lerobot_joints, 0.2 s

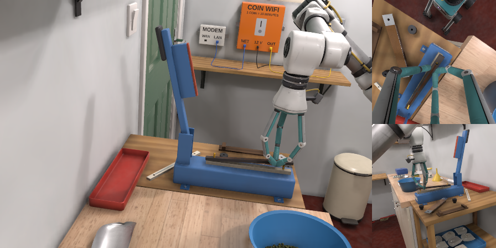R joints 142 6 -91 112 124 -80 3, 433 154 87, 4 1 -100, -16 99 0, 7, tips 0 -14 198, 3 7 197, -4 6 197. Torso joints 167. Camera 439 1080 545, 23 -89 -39, -96 -28 8
{"j1.pos": 142.4, "j2.pos": 6.2, "j3.pos": -90.6, "j4.pos": 111.6, "j5.pos": 124.2, "j6.pos": -80.5, "j7.pos": 2.9, "grip.pos": 4, "thumb_x.pos": 0.0, "thumb_y.pos": -14.0, "thumb_z.pos": 198.4, "index_x.pos": 2.9, "index_y.pos": 6.5, "index_z.pos": 196.8, "middle_x.pos": -4.5, "middle_y.pos": 6.4, "middle_z.pos": 196.7, "t1.pos": 167.1}

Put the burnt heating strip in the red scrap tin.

{"j1.pos": 143.6, "j2.pos": 6.6, "j3.pos": -90.7, "j4.pos": 114.1, "j5.pos": 122.1, "j6.pos": -79.0, "j7.pos": 5.0, "grip.pos": 20, "thumb_x.pos": 0.0, "thumb_y.pos": 16.1, "thumb_z.pos": 185.7, "index_x.pos": -24.0, "index_y.pos": -15.5, "index_z.pos": 179.9, "middle_x.pos": 21.9, "middle_y.pos": -14.2, "middle_z.pos": 180.7, "t1.pos": 167.1}
